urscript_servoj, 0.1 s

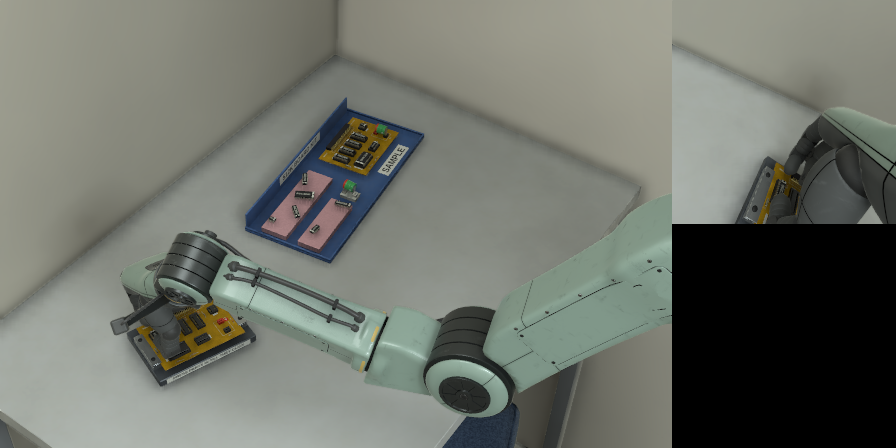R joints -19 29 72 -23 -73 41, 744 169 34, 0 1 -100, 94 -34 -1, 14, tips 22 32 129, 23 80 131, 8 52 89, -13 49 79. Torso joints 784. Base. Camera -57 782 1193, 45 -56 -69, -78 -63 1
servoj([-0.3389, 0.5144, 1.2560, -0.4064, -1.2711, 0.7139])
rq_move(223)
set_thumb([0.022, 0.032, 0.129])
set_index([0.023, 0.080, 0.131])
set_middle([0.008, 0.052, 0.089])
set_ring([-0.013, 0.049, 0.079])
set_torso([0.784])
set_base([0.000, 0.000, 0.0000])

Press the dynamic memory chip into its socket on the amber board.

servoj([-0.3384, 0.5059, 1.2670, -0.4087, -1.2653, 0.7155])
rq_move(240)
set_thumb([0.022, 0.037, 0.129])
set_index([0.024, 0.074, 0.131])
set_ring([-0.013, 0.049, 0.080])
